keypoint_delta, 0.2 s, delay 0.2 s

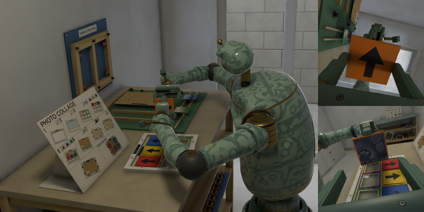R -1 609 1732, -8 9 -99, -100 1 8, 94. L -13 610 1625, 6 4 100, 0 -100 4, 79. Base. Camera 791, -2 35 94, 100 6 0

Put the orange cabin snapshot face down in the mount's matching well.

R535467603497582520497587528 L505459455514651505501606408 B500500500
